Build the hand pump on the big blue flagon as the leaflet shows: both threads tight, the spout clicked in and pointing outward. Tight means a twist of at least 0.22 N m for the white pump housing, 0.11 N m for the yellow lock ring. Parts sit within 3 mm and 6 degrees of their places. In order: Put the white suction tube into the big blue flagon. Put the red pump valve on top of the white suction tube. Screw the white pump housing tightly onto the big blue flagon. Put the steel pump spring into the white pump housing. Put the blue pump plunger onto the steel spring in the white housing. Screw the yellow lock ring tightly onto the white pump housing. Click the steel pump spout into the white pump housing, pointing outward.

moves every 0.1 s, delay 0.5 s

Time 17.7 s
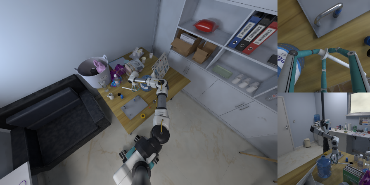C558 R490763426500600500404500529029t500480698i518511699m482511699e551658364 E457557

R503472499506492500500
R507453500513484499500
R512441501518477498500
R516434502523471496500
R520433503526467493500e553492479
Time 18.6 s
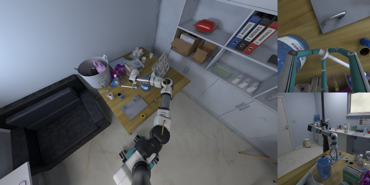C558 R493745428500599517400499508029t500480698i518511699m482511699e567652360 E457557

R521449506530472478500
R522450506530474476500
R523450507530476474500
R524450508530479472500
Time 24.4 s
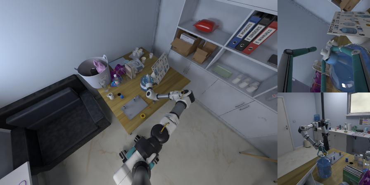C558 R529717450494505600500600495066t500462699i535520699m465521699e597662341 E457557

hold
R500497499
hold
R500497498
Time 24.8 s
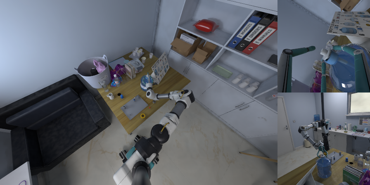C558 R529717450494504600500600495067t500461699i535520699m465520699e597662341 E457557

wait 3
R499494498
R499490498t500502500i498499500m502499500
R499490498t500508500i493496500m507496500
Rt500512500i490494500m510494500
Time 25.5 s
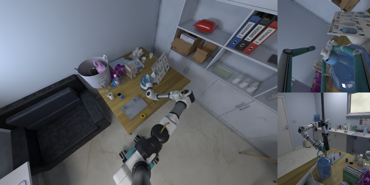C558 R529717450494504600500600496066t500461699i534520699m466520699e598662341 E457557

Rt500512500i490494500m510494500
Rt500512500i489494500m510494500
Rt500511500i490494500m510494500
Rt500502499i497498499m503499499
Rt500506498i492495497m508495497
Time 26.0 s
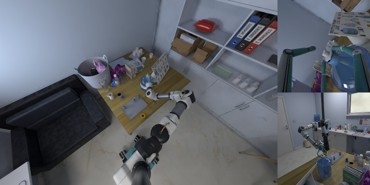C558 R529715450494504600500600495055t500467699i530517700m470517699e598662340 E457557

Rt500502500i497498500m503498500
Rt500502500i497498500m503498500
Rt500503499i492497498m508497498
Rt500507497i487494495m512494495
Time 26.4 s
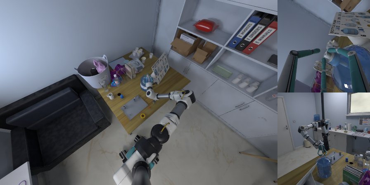C558 R529715450494504600500600496025t500482699i517509700m483510699e598662340 E457557

hold
hold
Rt500501500
hold
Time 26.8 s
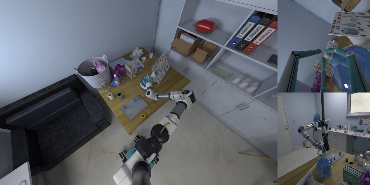C558 R529715450494504600500600496021t500485699i516508699m484508699e598662340 E457557

hold
hold
hold
hold
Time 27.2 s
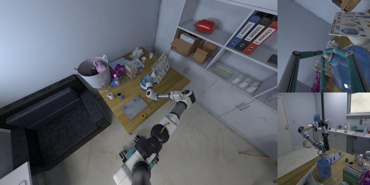C558 R529715449494504600500600496013t500491696i514504698m485504697e598662340 E457557

hold
hold
hold
hold
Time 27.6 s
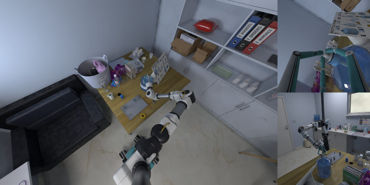C558 R529715449494504600500600496013t500492696i514504698m485504697e598662340 E457557

hold
hold
hold
hold
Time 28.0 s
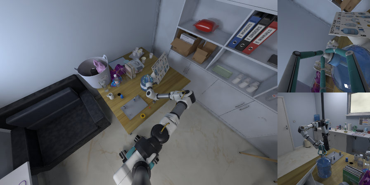C558 R529715449494504600500600496013t500492696i514504698m485504697e598662340 E457557

hold
hold
hold
hold
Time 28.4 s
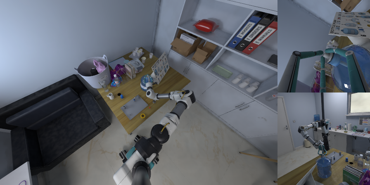C558 R529715449494504600500600496013t500492696i514504698m485504697e598662340 E457557

hold
hold
hold
hold
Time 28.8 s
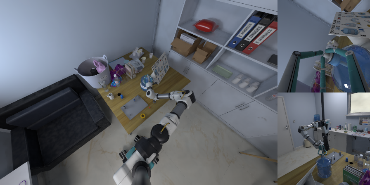C558 R529715449494504600500600496013t500492696i514504698m485504697e598662340 E457557

hold
hold
hold
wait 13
R500498499
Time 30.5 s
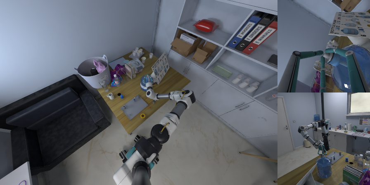C558 R529715450494504600500600496013t500492696i514504698m485504697e598662340 E457557

R500500499
R500501499
R500503498
R500503498
hold
Rm511498497
R500497499t500495501i494501498m506501499
R500496499t500486503i504507501m497507501
R500494499t500481504i510511502m490510502
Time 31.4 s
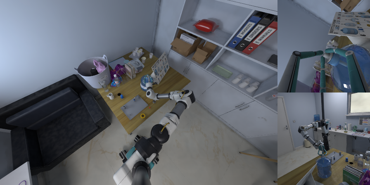C558 R529716450494504600500600496013t500492696i514504698m485504697e598662340 E457557

R500495498t500486502i510510502m490510502
R500495498i507505501
Rm498501500
hold
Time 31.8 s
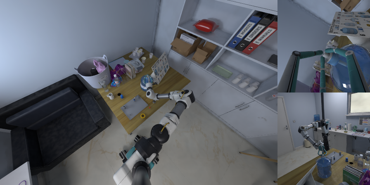C558 R529716450494504600500600496016t500488697i515504698m485504698e598662341 E457557

hold
R499496499
R499494498
R499486498
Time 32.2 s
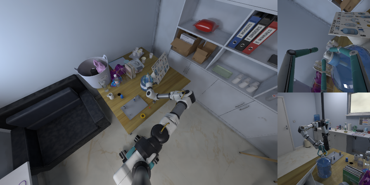C558 R529715450494505600500600495045t500471699i525515700m475515700e598662340 E457557

R500480495499500500500
R502481483495500500500
R503489469491500500500i499499500e522494478
R504502453484500501500t500505499i494496498m506497499e526491472
R505513443478500501500t500502500i498498500m502499500
